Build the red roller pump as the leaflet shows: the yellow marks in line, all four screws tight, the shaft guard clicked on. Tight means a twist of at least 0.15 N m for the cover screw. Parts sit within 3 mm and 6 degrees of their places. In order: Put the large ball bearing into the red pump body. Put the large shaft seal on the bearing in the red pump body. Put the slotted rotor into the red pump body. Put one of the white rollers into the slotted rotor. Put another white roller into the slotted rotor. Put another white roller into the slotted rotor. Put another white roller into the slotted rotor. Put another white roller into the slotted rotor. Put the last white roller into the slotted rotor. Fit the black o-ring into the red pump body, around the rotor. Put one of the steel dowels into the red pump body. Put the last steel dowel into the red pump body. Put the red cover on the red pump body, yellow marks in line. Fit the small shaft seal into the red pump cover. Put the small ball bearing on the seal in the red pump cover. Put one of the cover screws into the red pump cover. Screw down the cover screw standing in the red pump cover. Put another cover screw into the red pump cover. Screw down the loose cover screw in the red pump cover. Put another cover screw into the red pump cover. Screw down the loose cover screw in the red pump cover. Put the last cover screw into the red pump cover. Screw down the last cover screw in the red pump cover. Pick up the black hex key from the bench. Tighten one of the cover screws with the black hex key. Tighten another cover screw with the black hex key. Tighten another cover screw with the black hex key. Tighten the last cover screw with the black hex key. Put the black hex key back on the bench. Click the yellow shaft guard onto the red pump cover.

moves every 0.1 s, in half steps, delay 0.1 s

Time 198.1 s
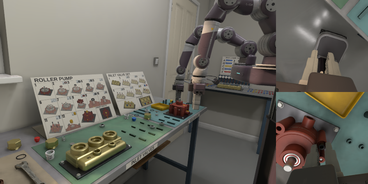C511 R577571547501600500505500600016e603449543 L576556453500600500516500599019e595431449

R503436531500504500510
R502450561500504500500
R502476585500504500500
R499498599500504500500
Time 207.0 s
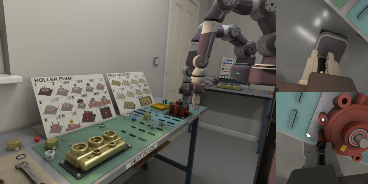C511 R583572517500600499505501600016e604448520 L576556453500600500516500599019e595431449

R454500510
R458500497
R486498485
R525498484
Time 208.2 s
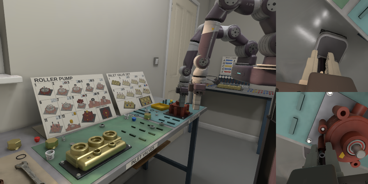C511 R576572517501600499505501600016e603450521 L576556453500600501516499599019e595431449

R552498491
R546498504
R518496515
R479498517
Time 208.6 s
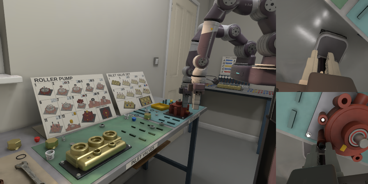C511 R583572517500600500506500600016e604448520 L576556453500600500516500599019e595431449

R452500510
R458500497
R486498485
R527498484
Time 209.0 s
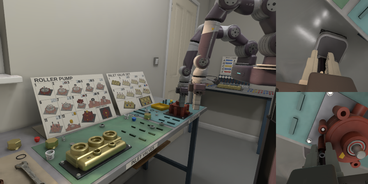C511 R577572518501600499505501600017e603450521 L576556453500600501516499599019e595431449

R552498491
R548498504
R520496516
R479498517
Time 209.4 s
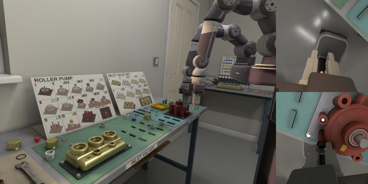C511 R582572516500600500506500600017e604448520 L576556454500600500516500599019e595431449

R452500510
R458500497
R486498485
R525498484
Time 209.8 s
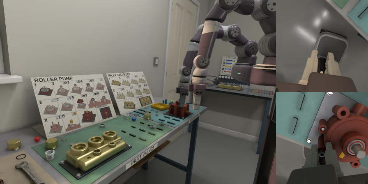C511 R577572517501600499505501600016e603450521 L576556453500600501516499599019e595431449

R550496490
R546496504
R520498516
R479498517
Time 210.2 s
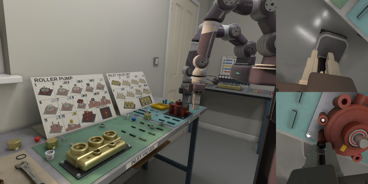C511 R582572517500600500505500600017e605448520 L576556454500600500516500599019e595431449

R452500510
R458500497
R486500485
R525498484
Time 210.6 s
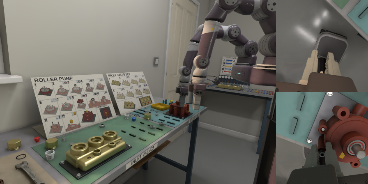C511 R576572517501600499505501600016e603450521 L576556453500600501516499599019e595431449

R552496491
R548496504
R520498516
R479500517
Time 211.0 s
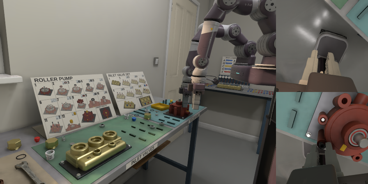C511 R583572517500600500506500600016e605448520 L576556453500600500516500599019e595431449

R452500510
R458500497
R484500485
R527498482
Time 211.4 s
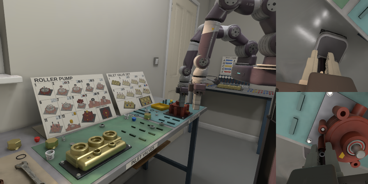C511 R576572517501600499505501600016e603450522 L576556453500600501516499599019e595431449

R552496491
R548496504
R520496516
R479498517
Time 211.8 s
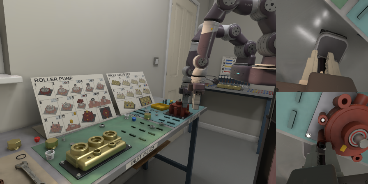C511 R583572517500600500505500600016e605448520 L576556453500600500516500599019e595431449

R452500510
R456500497
R484500485
R521500483
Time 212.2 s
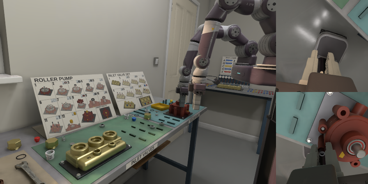C511 R576572517501600499505501600016e603450522 L576556453500600501516499599019e595431449

R542496489
R539496496
R518496503
R508498503
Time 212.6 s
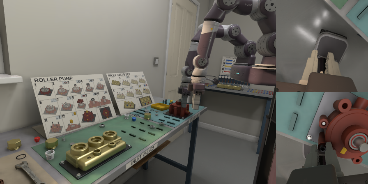C511 R581572517500600500505500600017e604449520 L576556454500600500516500599019e595431449

hold
hold
hold
hold
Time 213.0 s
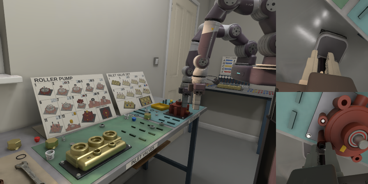C511 R581572517500600499506501600016e604449520 L576556453500600501516499599019e595431449

hold
R504498501
R504498503
hold
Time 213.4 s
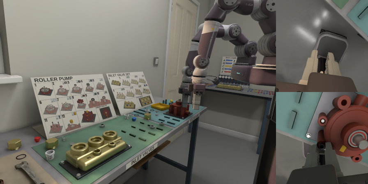C511 R581572517501600499506501600016e604449520 L576556453500600501516499599019e595431449

hold
hold
R502482500
R502462502500502500500
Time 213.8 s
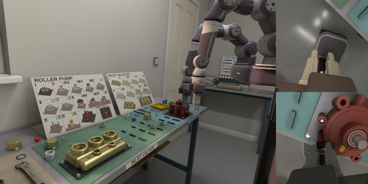C511 R581572517501600499506501600016e604449521 L576556453500600500516499599019e595431449

R498434514500506500500
R493420531500510500510
R484436560500514500500
R473468589500518500500
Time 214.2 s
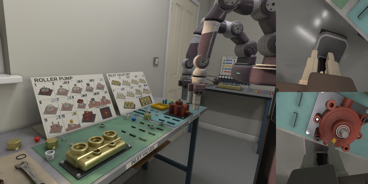C511 R580559521500600499511501599026e608439523 L576556453500600501516499599019e595431449

R468502604500516500500
R466522606502514500500
R468530606502512500500
R468528606502512500500
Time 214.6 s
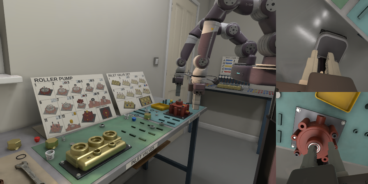C511 R573560542500600499521501598026e607440537 L576556453500600500516499599019e595431449

R470528606502512500500
R468530606502512500500
R468530606502512500500
R468530606504512503500
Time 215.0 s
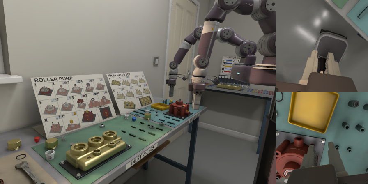C511 R567566563501600498530501595026e605450551 L576556453500600501516499599019e595431449

R468530604504512503500
R471528597502512502500
R479520574502508500500
R486512548502506500500
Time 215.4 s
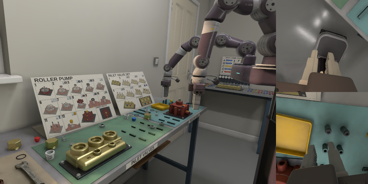C511 R561572584501600499538501593026e605463563 L576556453500600500516500599019e595431449

R494506523
hold
R500498500502500502500
R500498498
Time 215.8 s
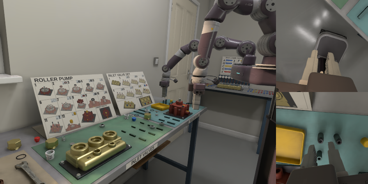C511 R559573588501600499539500592026e605469566 L576556453500600500516500599019e595431449

hold
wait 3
R500498498
hold
hold
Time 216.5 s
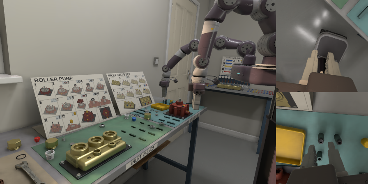C511 R559573588500600500539500592026e605469566 L576556453500600500516500599019e595431449

hold
R502508498
R502518498
R503530496
R500534498
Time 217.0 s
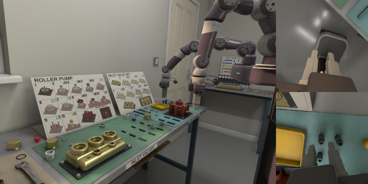C511 R559575588500600499539500592026e605471565 L576556453500600500516500599019e595431449

R500532498
R500522498
R502512498
hold
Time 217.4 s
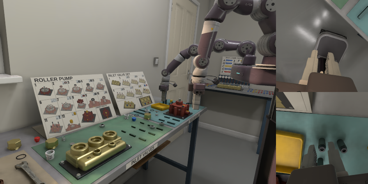C511 R559582588500600499539500592026e605478565 L576556453500600500516500599019e595431449

hold
hold
R502498498500500500474
hold
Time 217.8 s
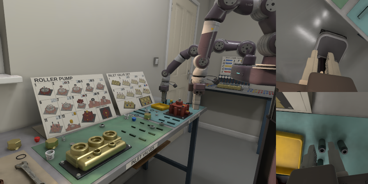C511 R559583588500600500539500592026e605478565 L576556453500600500516500599019e595431449

hold
hold
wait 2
R502482498
R502464498
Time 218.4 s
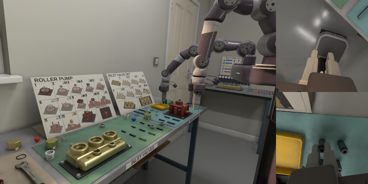C511 R559583588500600500539500592012e605478565 L576556453500600500516500599019e595431449

R502444498500502500500
R503434494500508500500
R504426478500520500500
R505428458500530498500
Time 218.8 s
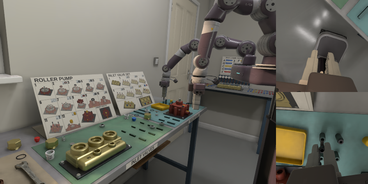C511 R559571587499600500543500590012e605468565 L576556453500600500516500599019e595431449

R505448444500534498500
R507474436498536500500
R507490420498538500500
R510494404498538500500
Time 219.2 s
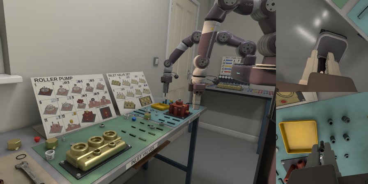C511 R559563575500600500564500577012e605455559 L576556453500600500516500599019e595431449

R511496396498536500500
R511496396498536500500
R511496396498538500500
R509496396498538500500
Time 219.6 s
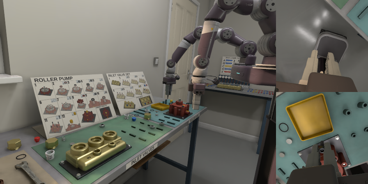C511 R561562554500600500582500557012e604450547 L576556453500600500516500599019e595431449

R509498398498536502500
R510498406498534502500
R508496428498526500500
R506498452498516500500
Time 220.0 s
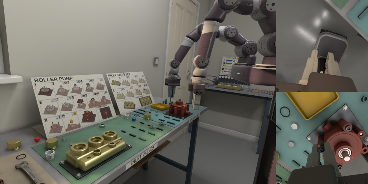C511 R562562534500600500594500534012e603447534 L576556453500600500516500599019e595431449

R504498476498508500500
hold
R502498500
hold
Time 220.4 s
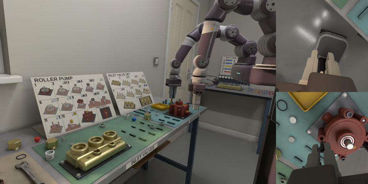C511 R563562530500600500596500529012e603447530 L576556453500600500516499599019e595431449

hold
hold
R502510500
R502520500498500500500
R502520500
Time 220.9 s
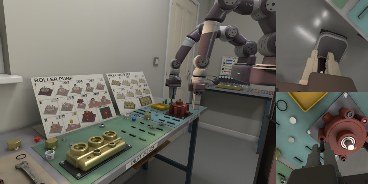C511 R563562530500600499596500529012e603448530 L576556453500600501516499599019e595431449

R500512500
R502510500
R502510500
R502506500
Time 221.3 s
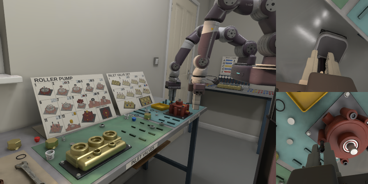C511 R563566530501600499596500529012e602451531 L576556453500600500516500599019e595431449

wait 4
R504498501
R504498503
hold
hold
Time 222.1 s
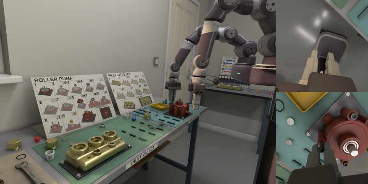C511 R563567530500600499596500529012e602452531 L576556453500600500516499599019e595431449

hold
R502510500
R502522500
R502522500
R502512500
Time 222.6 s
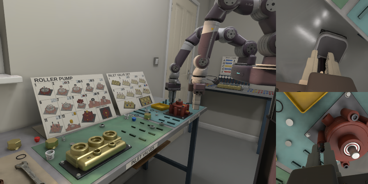C511 R563569530501600499596500529012e601454531 L576556453500600500516499599019e595431449

hold
R504500501500500500510
R504500501500500500504
hold
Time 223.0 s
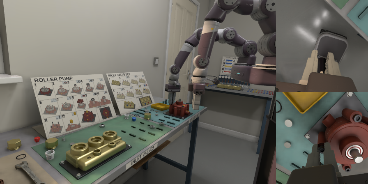C511 R562571530500600498596500529014e601455531 L576556453500600501516499599019e595431449

hold
hold
hold
R506500489
R509504481
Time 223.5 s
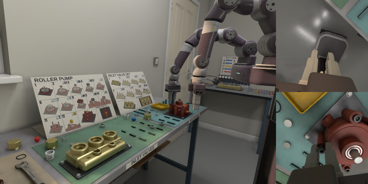C511 R563571530500600499596500529016e601455531 L576556453500600500516499599019e595431449

R515504484
R514500498
R506500525
R496500548
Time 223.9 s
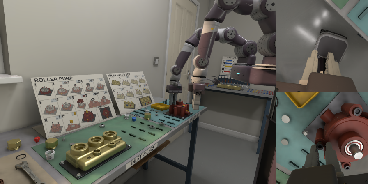C511 R564572528500600499596501530017e601455529 L576556453500600501516499599019e595431449

R487500538
R484498511
R494498475
R510498453
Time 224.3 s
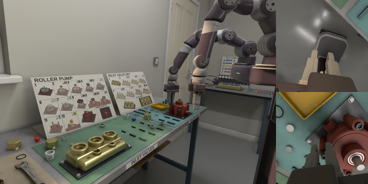C511 R561572533501600498596500529017e600457533 L576556453500600500516500599019e595431449

R520496463500500502500
R524496492
R511498528
R496500550e490502533 Le502500500
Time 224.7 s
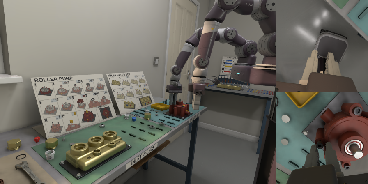C511 R564572528500600499595501530017e601455529 L576556453500600501516499599019e595431449

R487500540
R484500511
R494498475
R510496451
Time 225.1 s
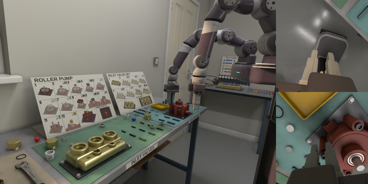C511 R561572533501600498596500529017e599456533 L576556454500600500516500599019e596431449

R521496461
R524498490
R511500528
R496500550
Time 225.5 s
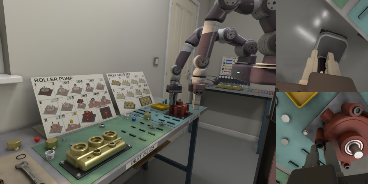C511 R564572527500600499596501530017e600455529 L576556453500600501516499599019e596431449

R487500540
R484498511
R494498475
R510498451
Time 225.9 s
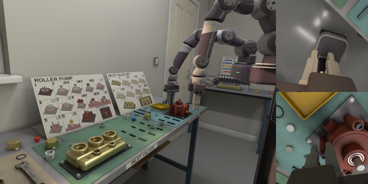C511 R561572533501600498596500529017e599456533 L576556454500600500516500599019e596431449

R520496463
R522496492
R511498528
R498500550
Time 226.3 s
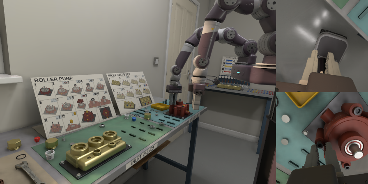C511 R564572528500600498595501530017e600455529 L576556453500600501516499599019e596431449

R487500540
R484500511
R494498475
R510498451
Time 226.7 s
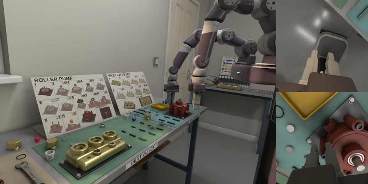C511 R561572533501600498596500529017e600456533 L576556453500600500516500599019e596431449

R520496463
R524496490
R512498526
R496500550
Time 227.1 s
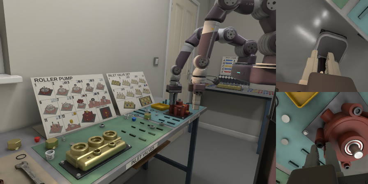C511 R564572528499600498595501530017e600455529 L576556453500600501516499599019e596431449

R487500540
R484500511
R494498473
R510498451
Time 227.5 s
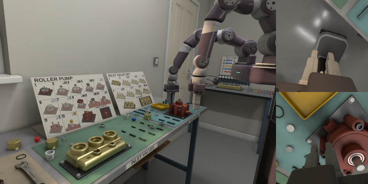C511 R561572533501600498596500529017e600456533 L576556453500600500516500599019e596431449

R520496463
R524496490
R511498528
R496502550
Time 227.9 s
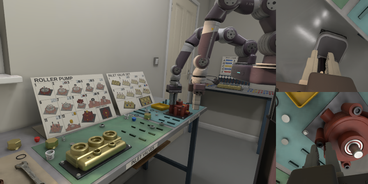C511 R564572527500600499596501529017e600455529 L576556453500600501516499599019e596431449

R487502540
R484500511
R494498473
R510498451
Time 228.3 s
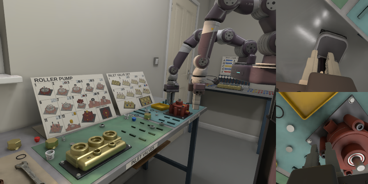C511 R561572533500600498596500529016e600457533 L576556453500600500516500599019e596431449

R521496461
R524496490
R511498528
R498500550
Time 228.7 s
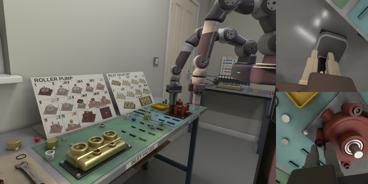C511 R564572527499600499595501530017e600455529 L576556453500600501516499599019e596431449

R487500540
R484500511
R494498475
R510498451
